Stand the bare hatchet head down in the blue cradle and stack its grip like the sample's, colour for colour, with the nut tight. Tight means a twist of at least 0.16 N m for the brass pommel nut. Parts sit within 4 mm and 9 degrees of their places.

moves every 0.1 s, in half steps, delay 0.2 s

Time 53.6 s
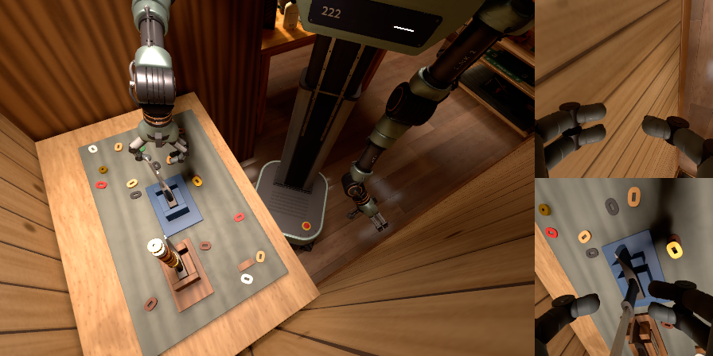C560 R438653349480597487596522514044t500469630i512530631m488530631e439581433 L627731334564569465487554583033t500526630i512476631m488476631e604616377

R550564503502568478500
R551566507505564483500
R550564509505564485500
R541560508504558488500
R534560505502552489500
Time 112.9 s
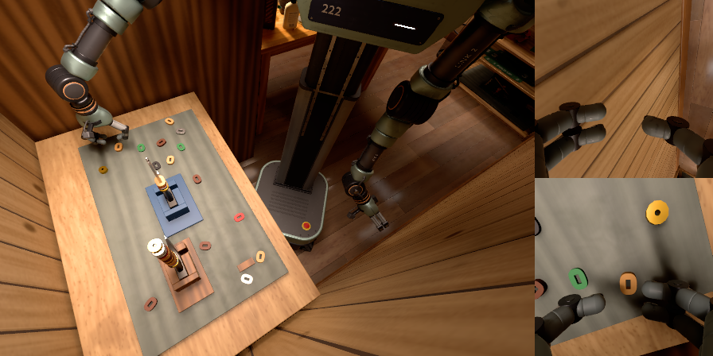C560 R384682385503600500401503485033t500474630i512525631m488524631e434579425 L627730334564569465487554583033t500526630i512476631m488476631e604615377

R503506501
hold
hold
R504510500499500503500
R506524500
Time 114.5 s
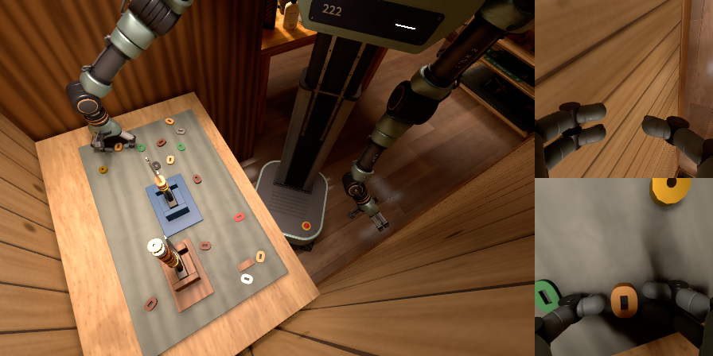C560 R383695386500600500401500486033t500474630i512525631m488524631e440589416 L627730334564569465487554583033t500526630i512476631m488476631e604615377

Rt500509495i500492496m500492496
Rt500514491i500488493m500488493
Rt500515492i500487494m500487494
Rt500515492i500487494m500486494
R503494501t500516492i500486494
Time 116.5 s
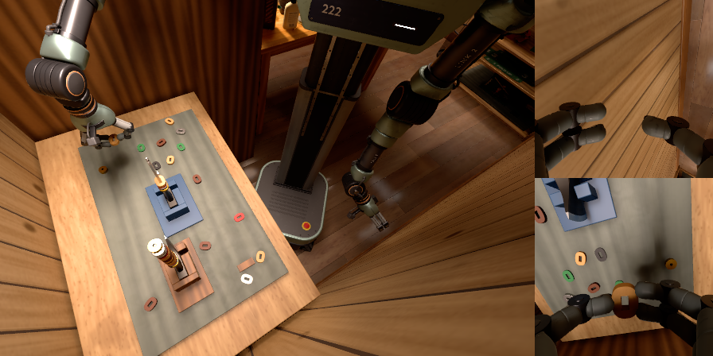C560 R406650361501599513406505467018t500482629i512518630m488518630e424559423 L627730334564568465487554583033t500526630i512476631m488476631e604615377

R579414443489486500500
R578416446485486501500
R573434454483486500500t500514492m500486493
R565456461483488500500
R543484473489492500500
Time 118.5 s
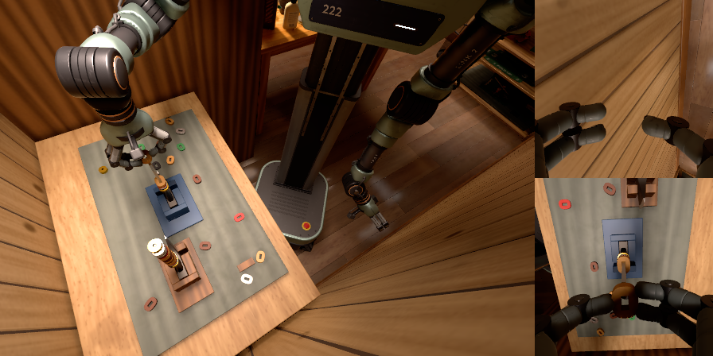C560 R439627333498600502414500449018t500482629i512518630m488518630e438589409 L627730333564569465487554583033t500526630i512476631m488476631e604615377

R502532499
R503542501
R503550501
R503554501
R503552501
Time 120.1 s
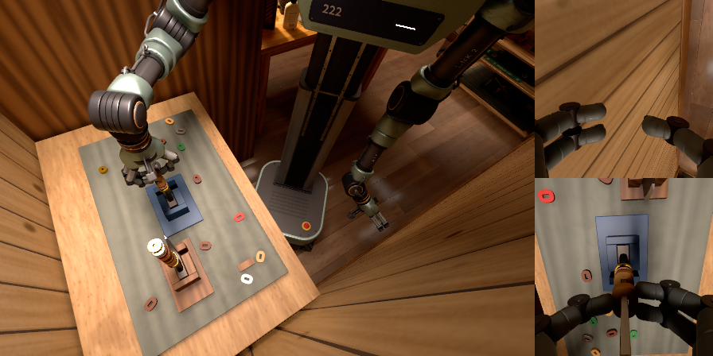C560 R439648333498600502414500449018t500482629i512518630m488518630e449599410 L627730334564569465487554583033t500526630i512476631m488476631e604615377

R479488535505524479500t500497500i500504500m500504500
R464516554508540469500t500495501i500506500m500506500
R448538566509556471500t500496500i500504500m500504500
R439548572508564482500t500497500
R444556580513558501500i500501500
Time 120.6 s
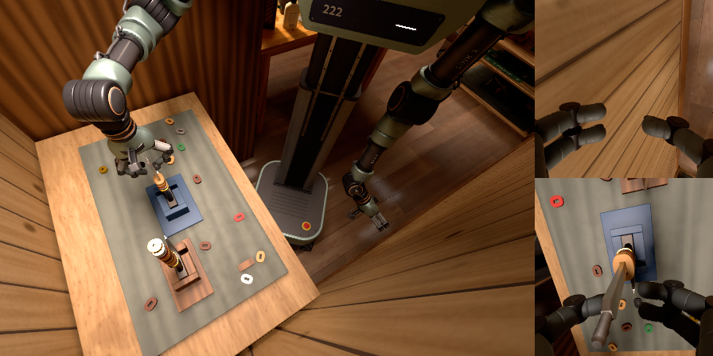C560 R435645340512599505408513464027t500478629i512522631m488522631e438587416 L627730333564569465487554583033t500526630i512476631m488476631e604615377

R454562589521550516500
R461566596528544519500
R462564599533544515500
R467568602526546512500
R475568601513548512500
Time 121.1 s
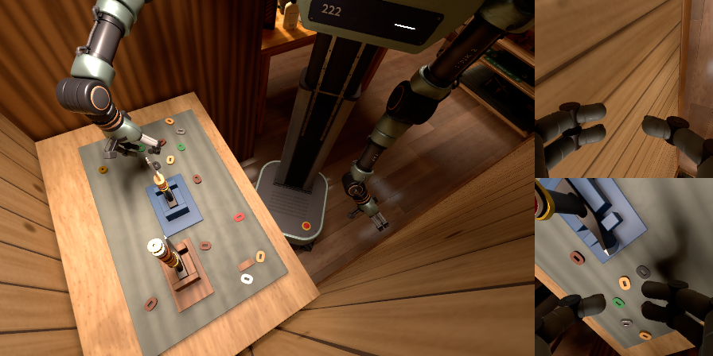C560 R421661361515598512402513514032t500475629i512524631m488524631e432575426 L627730334564569465487554583033t500526630i512476631m488476631e604615377

R484562595499544515500
R495552585487536517500
R508544567480528516500
R516542554481522511500
R516538531485512506500
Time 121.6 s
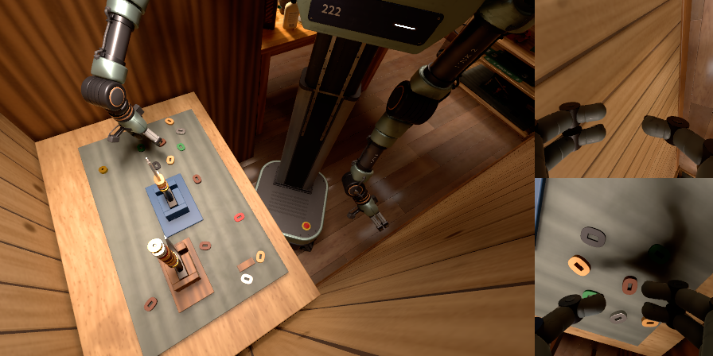C560 R415678385510598515414501552033t500475629i512524631m488524631e434571434 L627730334564568465487554583033t500526630i512476631m488476631e604615377

R514534514492506503500
R508520504
R504506499
hold
hold
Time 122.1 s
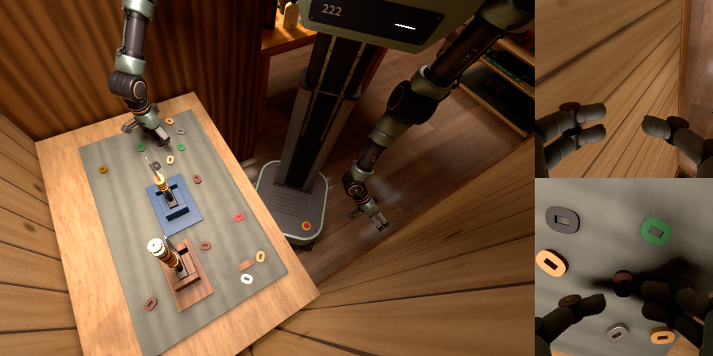C560 R418687393506600504421502561033t500475629i512524631m488524631e438571441 L627730334564569465487554583033t500526630i512476631m488476631e604615377

R503510501499498498500
R503524501
R504530500500498500500
R504526499498498501500
R502520499
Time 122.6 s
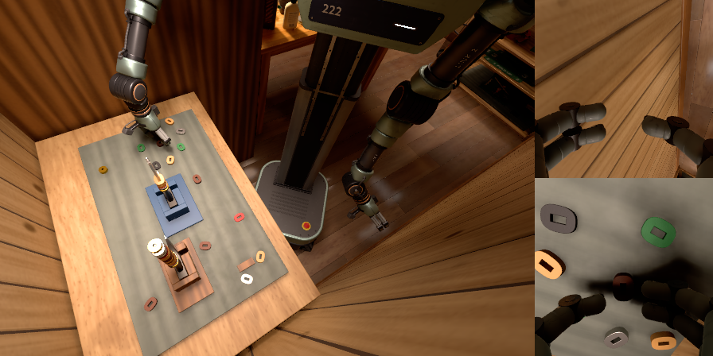C560 R418690393507600504420503560033t500475629i512524631m488524631e440575441 L627730334564569465487554583033t500526630i512476631m488476631e604615377

R502514499
hold
hold
hold
Rt500506500i500492500m500491500
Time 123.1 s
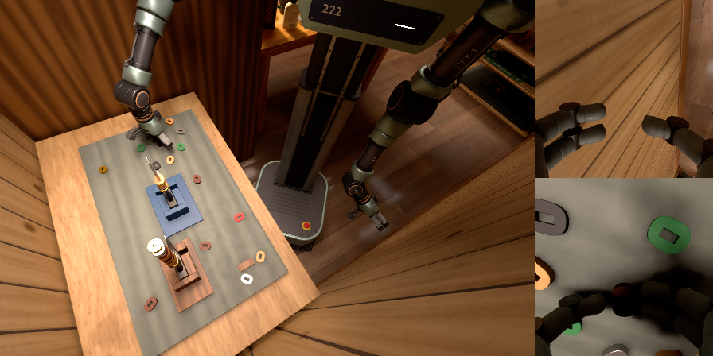C560 R418695393506600503420504560032t500475629i512524630m488524631e444581440 L627730334564569465487554583033t500526630i512476631m488476631e604615377

Ri500490500m500490500
R503498501i500495500m500495500
Ri500495500m500496500
Rt500501499i500498499m500497498
Rt500508495i500492496m500491495
Rt500514491i500488493m500487492
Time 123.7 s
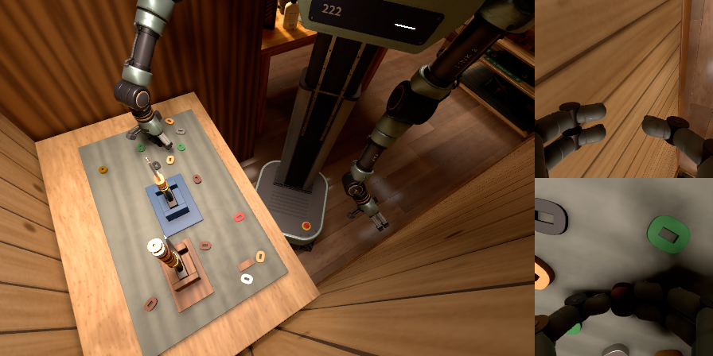C560 R418695393506600503420503560021t500479629i512517631m488517631e444581440 L627730334564569465487554583033t500526630i512476631m488476631e604615377

Rt500516490i500487492m500486492
R502496499t500517491i500485492m500484492
R502494499
R498480501t500516492i500485493m500485493
R491462499503498501500t500515492i500486493
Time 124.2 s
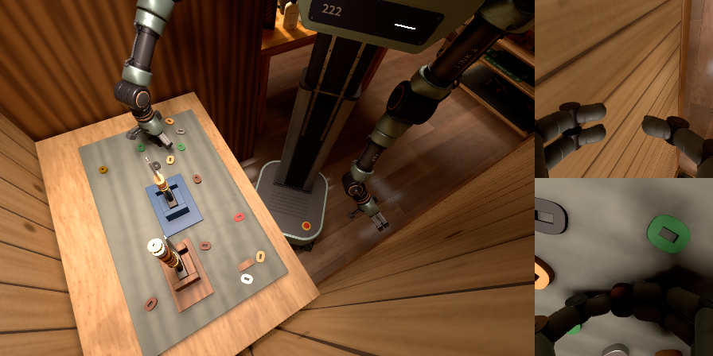C560 R418695393506600503420503560019t500480628i512516630m488516630e444581440 L627730334564569465487554583033t500526630i512476631m488476631e604615377

R490438484506490498500t500514492i500487493m500486493
R494418462512478491500t500513493i500488493m500487493
R499406441516466486500t500512494i500489494m500488494
R501402423517456483500t500511494m500489494
R509400416514452486500m500489495
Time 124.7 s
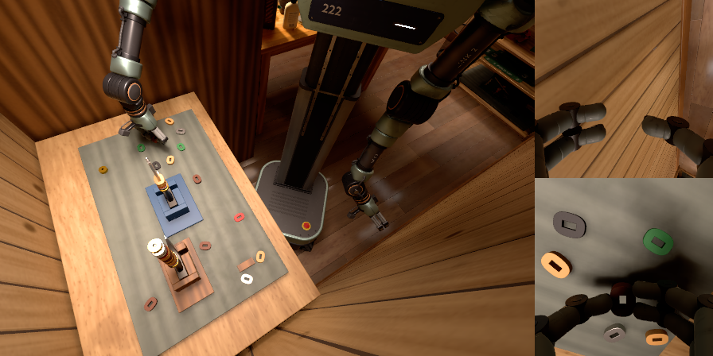C560 R416684390508599507416503554018t500480629i512516631m488516631e436571438 L627730334564568465487555583033t500526630i512476631m488476631e604615377

R521398413508452493500t500510495i500490495m500490495
R533398415500452500500
R540400419492454503500
R544398422490454502500
R543396425489454498500
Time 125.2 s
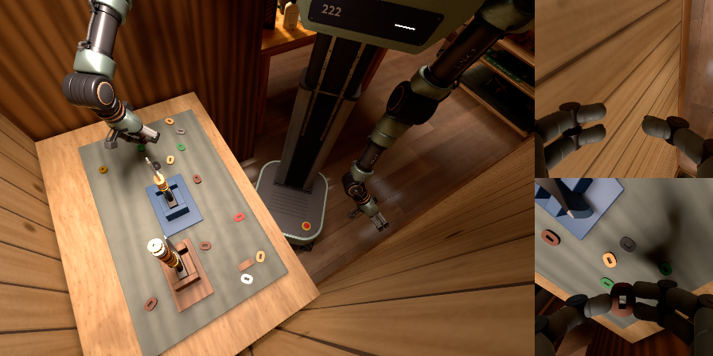C560 R420658369510597521401507516018t500480629i512516631m488516631e429567427 L627730333564569465487554583033t500526630i512476631m488476631e604615377

R541392425484452497500
R538396429482452496500t500509495i500491495
R538410435480452497500
R538432441480456497500
R531460457484468497500
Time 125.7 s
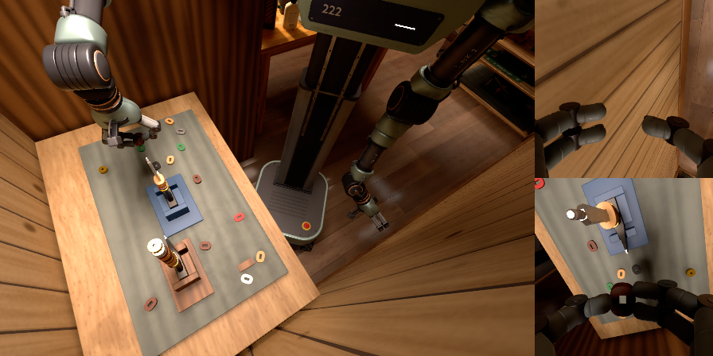C560 R430631349503599511404506473018t500480629i512516631m488516631e423559420 L627730334564569465487554583033t500526630i512476631m488476631e604615377

R524488472491482499500
R514504486
hold
hold
hold
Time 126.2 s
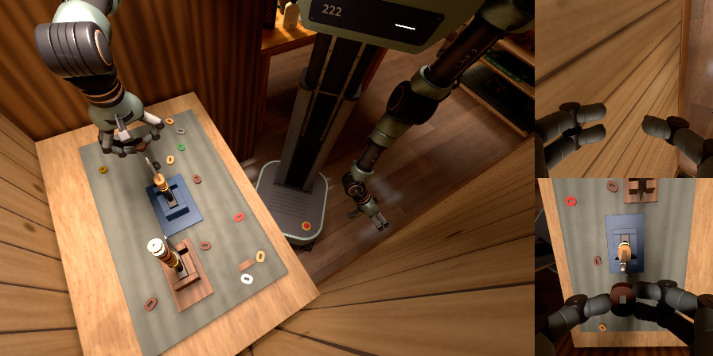C560 R436623338503600501414503449018t500480629i512516631m488516631e426569416 L627730334564569465487554583033t500526630i512476631m488476631e604615377

hold
hold
R507502491499498498500
R514508480499494498500
R514512476500494500500
R515512482t500510495i500490494
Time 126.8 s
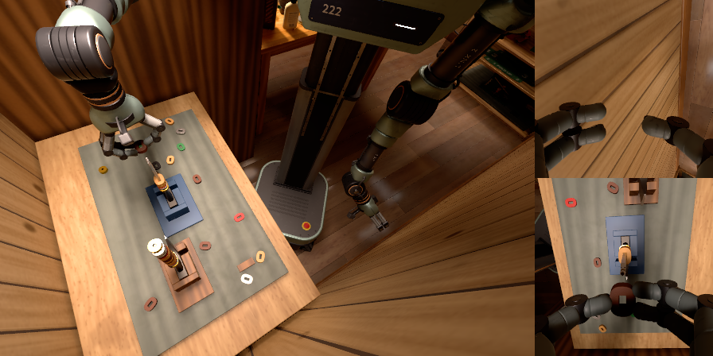C560 R437624337504600501414503449018t500480629i512516631m488516631e427572415 L627730334564569465487554583033t500526630i512476631m488476631e604615377

R509512490500498500500
R506512498
R503514501
R503516503
R503524501
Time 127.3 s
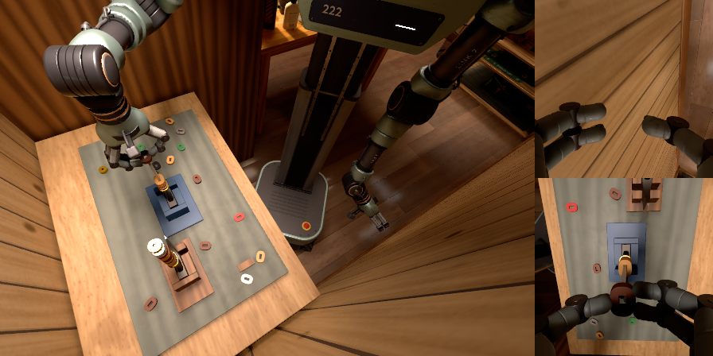C560 R439627333504600501416504446018t500480629i512516631m488516631e435585410 L627730334564569465487554583033t500526630i512476631m488476631e604615377

R503532501
R503542501
R503550501
R503556501
R503554501
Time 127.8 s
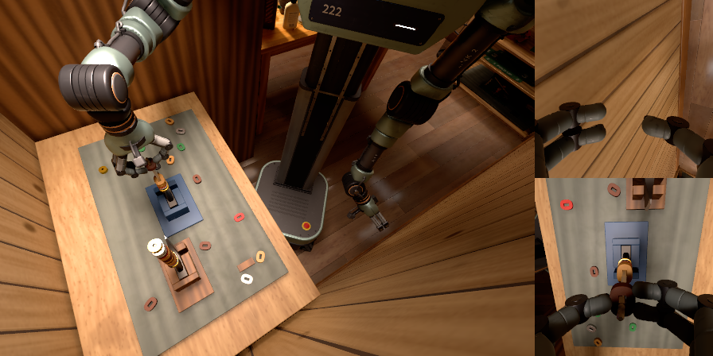C560 R439636333504600501416504446018t500480629i512516631m488516631e440590410 L627730334564569465487554583033t500526630i512476631m488476631e604615377

R503542501
R501524502
R503510501
R503506501
hold
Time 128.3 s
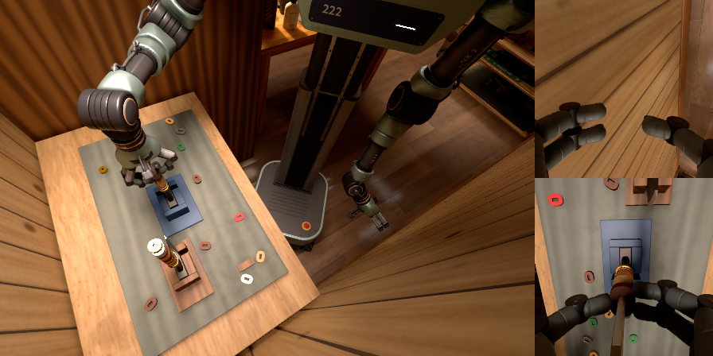C560 R439647333504600501416504446018t500480629i512516631m488516631e446596411 L627730334564569465487554583033t500526630i512476631m488476631e604615377

hold
hold
R501494502t500505498i500495497m500495498
R501488502t500499500i500499500m500499500
R501472504501506502500t500498500i500502500m500502500
R500460506502514506500t500497500i500503500m500503500
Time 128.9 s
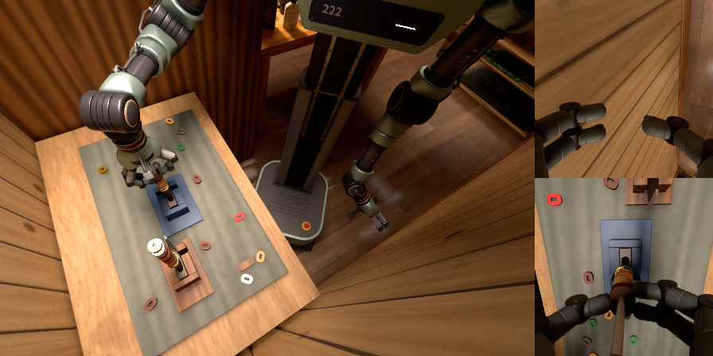C560 R439648333504600501416504446018t500480629i512516631m488516631e447597411 L627730334564569465487554583033t500526630i512476631m488476631e604615377

R492480520503534509500t500495500i500507500m500507500
R483510536504550511500i500508500m500508500
R467510550506550504500
R454494555506538493500
R449498559503530497500
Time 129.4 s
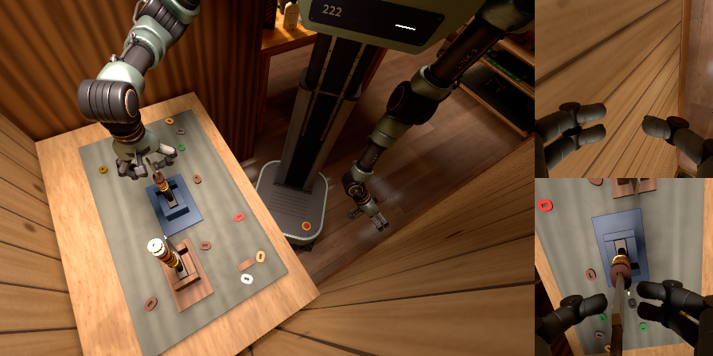C560 R437644336499600503406500466029t500475629i512521631m488521631e443593414 L627730333564569465487554583033t500526630i512476631m488476631e604615377

R457518563499528509500
R474550563493522522500
R491578563488514530500m500500499
R507596570485506529500
R517596575486500520500
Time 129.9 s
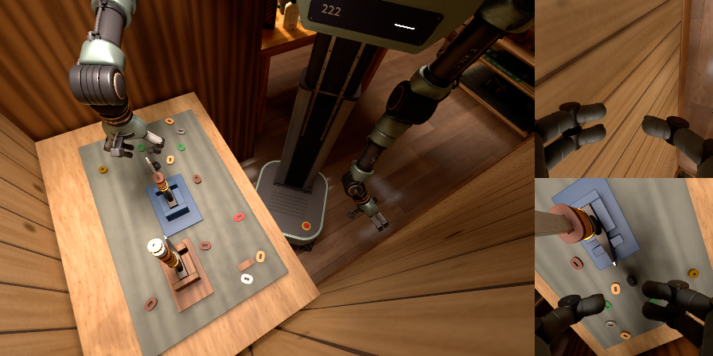C560 R425649351495600504400495494033t500474629i512525631m488525631e429570426 L627730334564568465487554583033t500526630i512476631m488476631e604615377

R521594573490494502500
R519590570494490485500
R513582553498490477500
R507570536498494477500
R504554516498498484500
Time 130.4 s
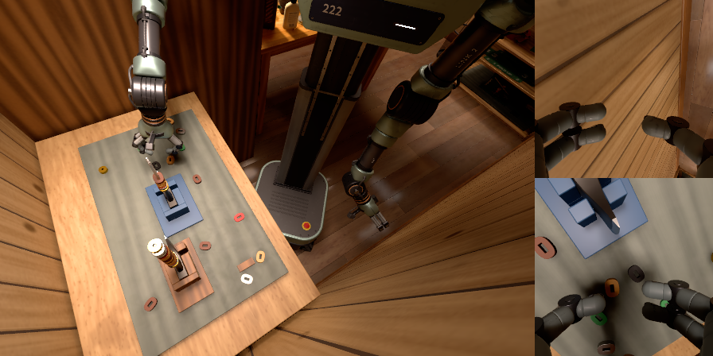C560 R428674369486599494401485494033t500474629i512525631m488525630e439574440 L627730334564569465487555583033t500526630i512476631m488476631e604615377

R505540507499498492500
R504522500
R504506500500500500500
hold
hold
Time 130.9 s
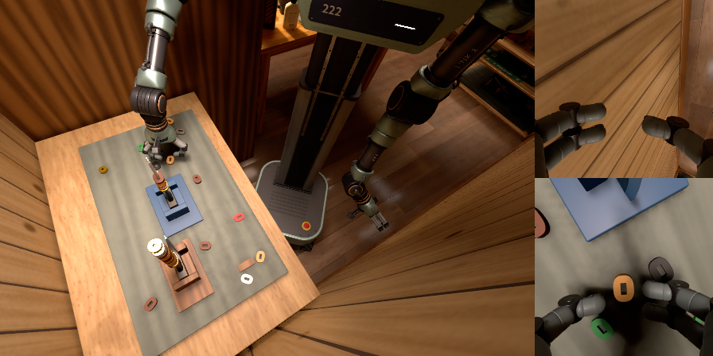C560 R430688374498600493400498491033t500474629i512525631m488525630e447583441 L627730334564569465487554583033t500526630i512476631m488476631e604615377

R501510502
R501524502
R501530502
R500526500500498500500
R503520501
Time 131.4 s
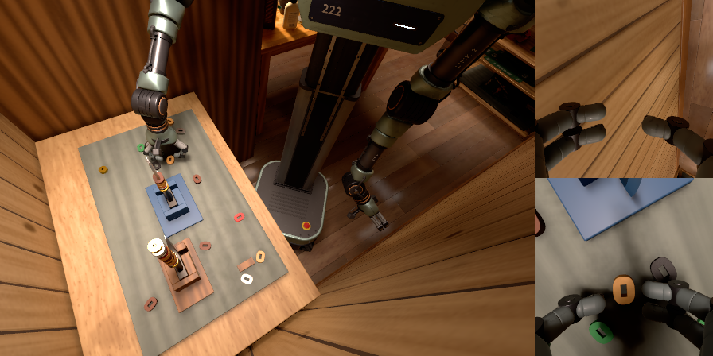C560 R430690375498600493400498491033t500474629i512525631m488525630e449585441 L627730334564569465487554583033t500526630i512476631m488476631e604615377

R502512499
R503504501
hold
hold
hold
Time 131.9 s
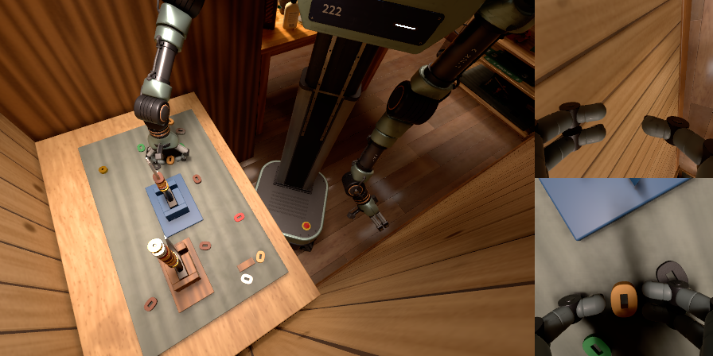C560 R430695375498600493400498490033t500474629i512525631m488525630e452590439 L627730334564569465487554583033t500526630i512476631m488476631e604615377

Rt500508500i500491499m500492500
Rt500502500i500498499m500499500
Rt500507497i500494497m500494498
Rt500502500i500495500m500495500
Ri500496501m500496501
Rt500496501i500502501m500499501
Rt500504498i500497498m500496498
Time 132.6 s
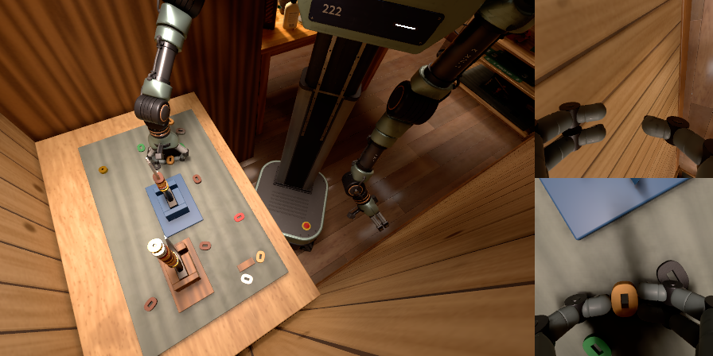C560 R430695375498600493400498490021t500480628i512519629m488519630e452590439 L627730334564569465487554583033t500526630i512476631m488476631e604615377

Rt500512493i500491494m500491494
R502500499t500519490i500485493m500485492
Rt500516491
R502496499t500517491i500485494m500485493
R500494500i500485493
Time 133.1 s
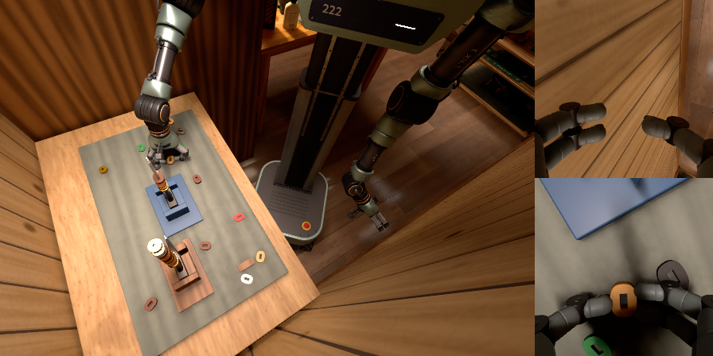C560 R430695375498600493400498490019t500481628i512517629m488517630e452590439 L627730334564569465487554583033t500526630i512476631m488476631e604615377

R498482501
R493460498t500515491i500486493
R490432491502498499500i500487493m500487492
R489408476508494497500t500514492m500487493
R488390462511490494500i500488494m500488494
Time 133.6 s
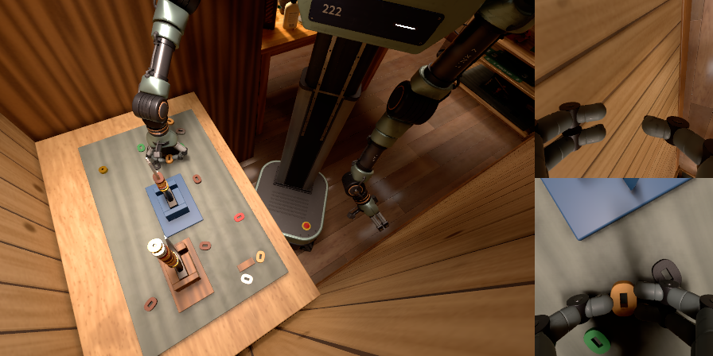C560 R429691375498600493400498490018t500481629i512517630m488517631e449586440 L627730334564569465487554583033t500526630i512476631m488476631e604615377

R485382448514486493500t500513493
R487378436514484493500
R495376429512484493500
R506376430509482497500t500512493
R517378432506480500500
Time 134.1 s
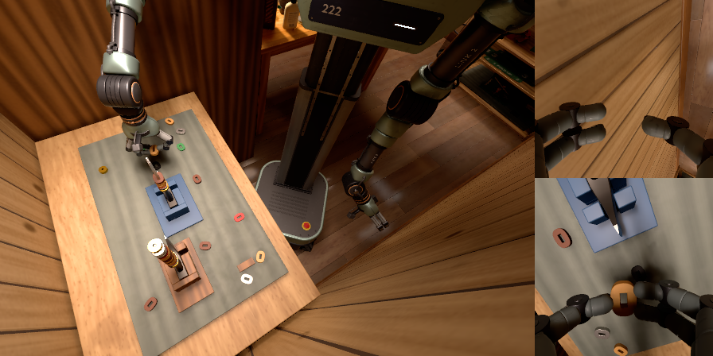C560 R425664364503600502402503481018t500481629i512517630m488517631e430566431 L627730334564568465487554583033t500526630i512476631m488476631e604615377

R528382436503478501500
R533384439498474505500
R537398444492472507500
R540422451488474507500
R534454464487480505500
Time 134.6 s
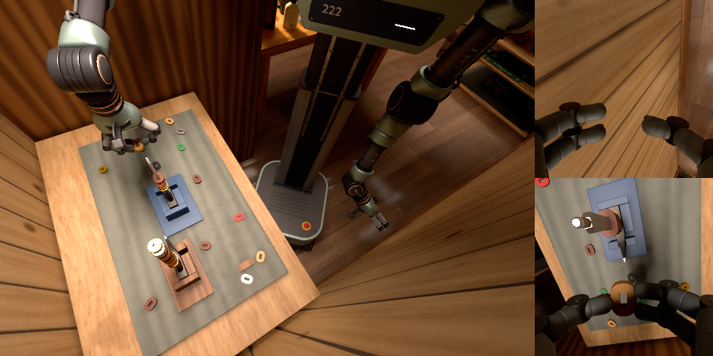C560 R429633347502600507407504463018t500481629i512517630m488517631e424562421 L627730334564569465487554583033t500526630i512476631m488476631e604615377

R525484476492488501500
R515502488
hold
R504500500
hold
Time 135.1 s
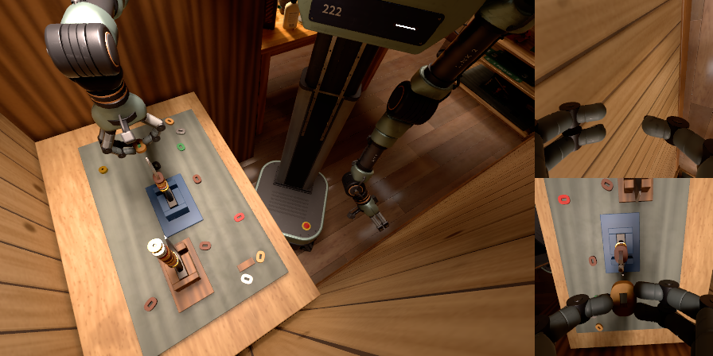C560 R436623338498600500414498450018t500481629i512517630m488517631e427571416 L627730334564569465487554583033t500526630i512476631m488476631e604615377

hold
R503498501
hold
R508504493
R513508484501498502500
R515512482
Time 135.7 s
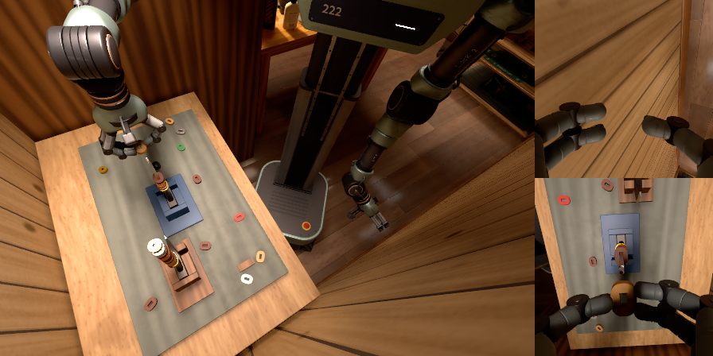C560 R436623337498600500414498450018t500481629i512517630m488517631e428572416 L627730334564569465487554583033t500526630i512476631m488476631e604615377

R512510485
R510510492
R506512498
R503514501
R503516501
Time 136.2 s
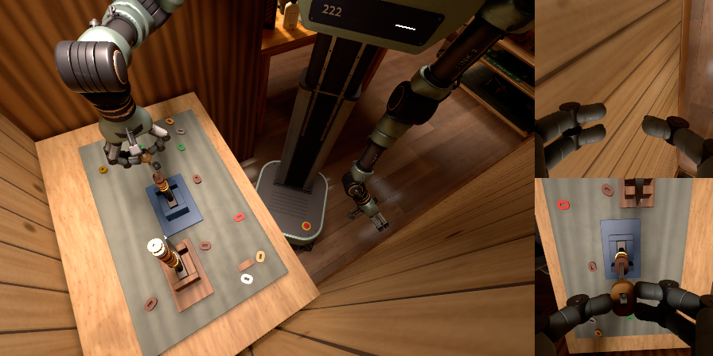C560 R439627333498600500414498449018t500481629i512517630m488517631e436586411 L627730333564569465487554583033t500526630i512476631m488476631e604615377

R503524501
R503532501
R503544501
R501552502
R501556502
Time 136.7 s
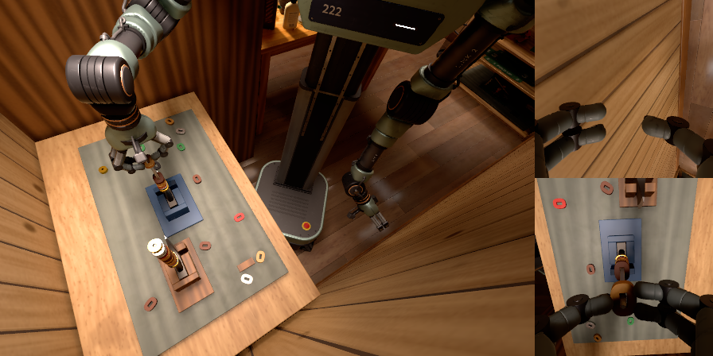C560 R439633333498600500414498449018t500481629i512517630m488517631e440590411 L627730334564569465487554583033t500526630i512476631m488476631e604615377

R501552502
R503540501
R503522501
R503512501
R501506502
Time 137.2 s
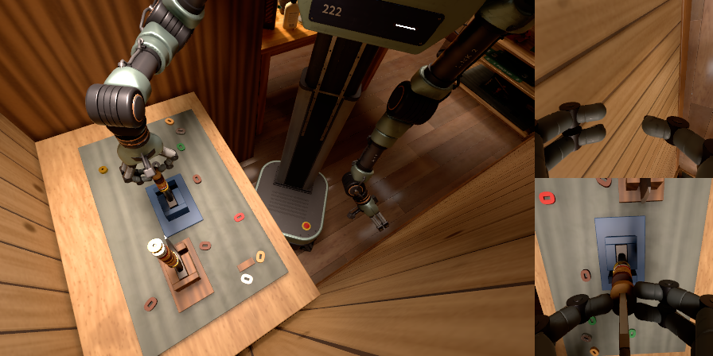C560 R439646333498600500414498449018t500481629i512517630m488517631e447597412 L627730334564569465487554583033t500526630i512476631m488476631e604615377

hold
hold
hold
R503494501t500506497i500494497m500494497
R503488501t500500499i500499500m500499500
R500472504501504502500t500498500i500501500m500501500
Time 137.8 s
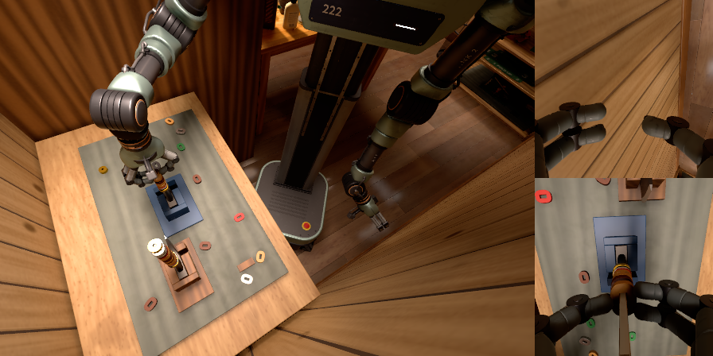C560 R439648333497600500414498449018t500481629i512517630m488517631e448598412 L627730334564569465487554583033t500526630i512476631m488476631e604615377

R497456510500510504500t500497500i500503500m500503500
R493462522497526514500t500497500i500504500m500504500
R492480537493544522500t500493500i500508500m500509500
R507502548487558522500t500492501i500509500m500510500
R526518552484562519500
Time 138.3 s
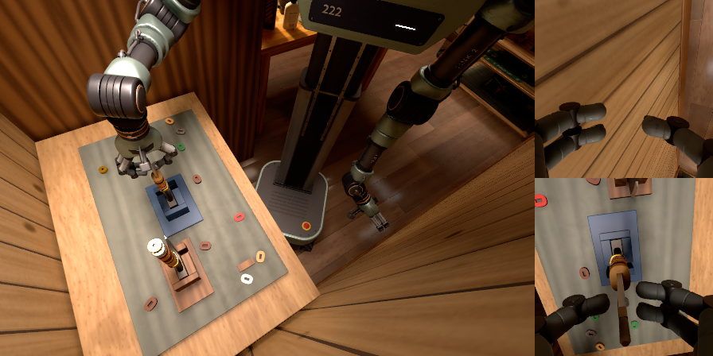C560 R437641336491600500408491461025t500478629i512520630m488520631e444594414 L627730333564569465487554583033t500526630i512476631m488476631e604615377

R552532553480564509500
R569542549478562499500t500499500i500502500
R565562550478564493500
R548578548479564491500
R530592547483564487500
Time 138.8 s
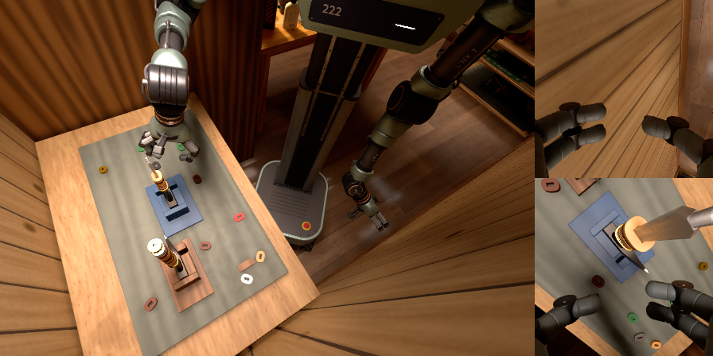C560 R447649349480598493403481517041t500470630i512528630m488529631e449593430 L627730334564569465487554583033t500526630i512476631m488476631e604615377

R518598542488564485500
R508596527498560482500
R504590511504556477500
R504576494507544478500
R507562489508532482500
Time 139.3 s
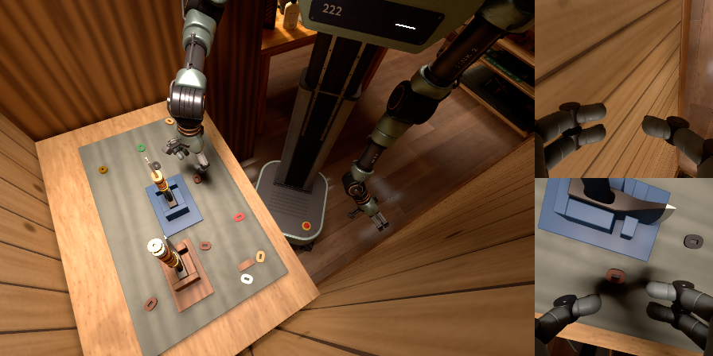C560 R453673359488599493426496568041t500470630i512528630m488529631e465597441 L627730334564569465487555583033t500526630i512476631m488476631e604615377

R507550489506518487500
R504538494502508493500
R504520499
R503506501500500500500
hold
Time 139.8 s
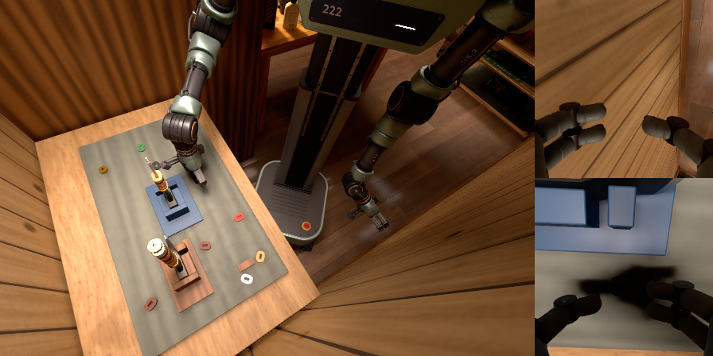C560 R454688357500600499442500581041t500470630i512528630m488529631e470605431 L627730334564569465487554583033t500526630i512476631m488476631e604615377

hold
R500512500
R501524502
R503530501
R503526501500500500500
R503520501
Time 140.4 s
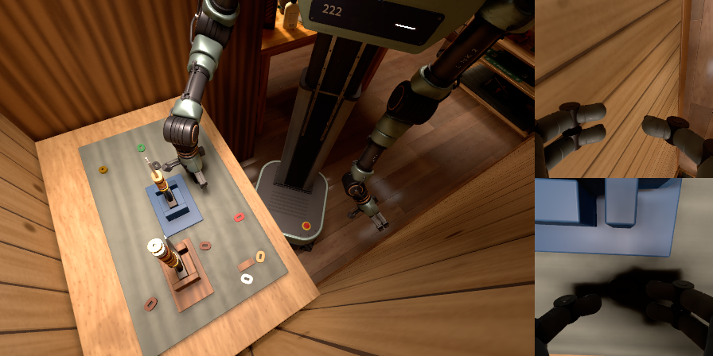C560 R454691357500600500442500581041t500470630i512528630m488529631e472606430 L627730334564569465487554583033t500526630i512476631m488476631e604615377

R500514500
hold
hold
hold
Rt500505500i500496500m500496500
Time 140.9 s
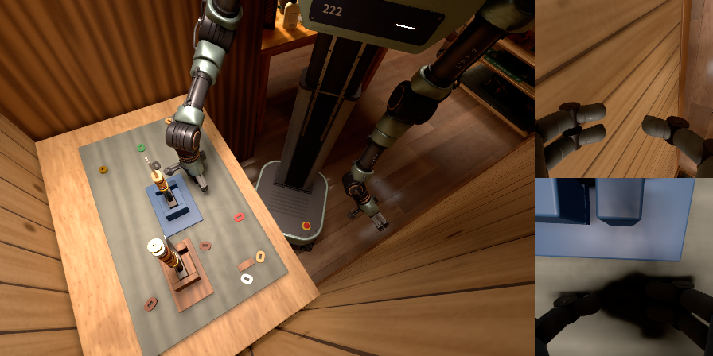C560 R454695357500600500442500581041t500470629i512528630m488529630e474607428 L627730334564569465487554583033t500526630i512476631m488476631e604615377

Rt500512500i500488500m500488500
hold
Rt500502499i500499500m500499500
Rt500507495i500495497m500495497
Rt500514491i500490494m500490494
